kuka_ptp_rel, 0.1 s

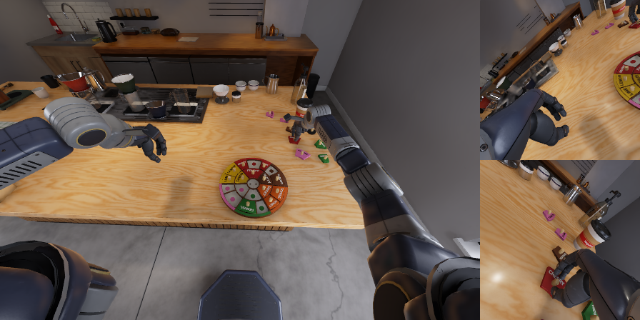R joints 20 70 -58 33 44 -53 15, 749 -262 982, 0 0 -100, 100 -8 0, 20, tips 15 29 124, 24 65 125, 6 64 126, -10 40 66, -21 39 60. L joints 79 100 -79 119 78 -67 45, 446 273 1152, 0 0 -100, -100 1 0, 15, tips 15 -32 125, 24 -62 126, 6 -61 125, -9 -40 66, -21 -39 59. Torso joints 674. Base. Camera 112 3 1531, 65 2 -76, 3 -100 0

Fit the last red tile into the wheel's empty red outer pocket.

R: PTP_REL {A1 -0.17, A2 -0.08, A3 0.05, A4 -0.39, A5 0.01, A6 0.31, A7 -0.13}
R: GRIP(20.2)
